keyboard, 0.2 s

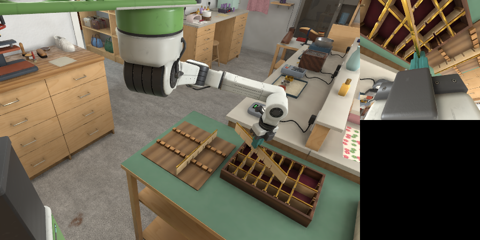R 361 653 738, -6 98 17, -94 0 -35, 4. Base. Camera 1616, 3 59 81, 100 -4 0

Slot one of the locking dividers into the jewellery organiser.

> d25 s6 q8 x4
